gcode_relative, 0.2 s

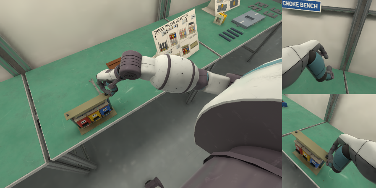R 539 -126 928, -5 19 -98, 96 28 1, 0, tips 26 54 128, 27 70 136, 9 56 78. L 758 481 1143, 52 -52 -67, -84 -44 -32, 18, tips 24 -31 134, 25 -86 135, 8 -54 93. Base. Camera 128 -40 1500, 45 -32 -83, -58 -82 0

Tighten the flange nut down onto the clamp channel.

T1 G91 G1 X-1.6 Y0.1 Z0.2 A0.0 B0.0 C-6.8 S0.0
T2 G91 G1 X0.0 Y0.0 Z0.0 A0.0 B0.0 C0.0 S18.5
M100 (base) 0.2 -0.2 0.0
